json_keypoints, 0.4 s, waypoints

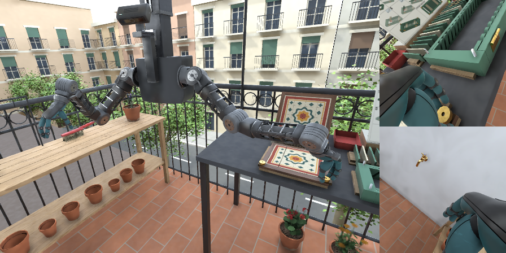R 558 -243 214, 0 0 -100, 100 0 0, 96, tips 15 -12 123, 21 106 124, 4 106 125, -13 107 122. L 219 882 44, 0 0 -100, 77 -64 0, 34, tips 15 -23 124, 24 -71 125, 6 -71 126, -10 -40 66. Base. Camera 1009 719 533, -82 -45 -36, -46 88 -6
{"right": {"points": [557.5, -242.8, 333.7, 499.7, -242.9, 213.7, 615.7, -242.9, 213.8], "thumb": [15.0, -12.0, 123.1], "index": [21.1, 105.6, 124.2], "middle": [4.0, 106.3, 125.3], "ring": [-12.5, 106.7, 121.6]}, "left": {"points": [219.3, 881.9, 163.7, 240.0, 864.9, 43.7, 198.8, 899.1, 43.7], "thumb": [15.0, -22.6, 124.2], "index": [23.9, -71.3, 125.4], "middle": [6.2, -71.0, 125.5], "ring": [-10.1, -40.0, 65.5]}, "base": [0.0, 0.0, 0.000]}

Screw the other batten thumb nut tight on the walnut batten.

{"right": {"points": [556.8, -243.1, 333.4, 498.8, -243.2, 213.4, 614.8, -243.1, 213.4]}, "left": {"points": [218.1, 881.4, 162.7, 238.9, 865.2, 42.5, 195.4, 897.6, 42.9], "thumb": [15.7, -23.0, 124.2], "index": [23.9, -71.2, 125.5], "middle": [6.2, -71.0, 125.6], "ring": [-10.1, -40.0, 66.0]}, "base": [0.1, 0.0, 0.000]}
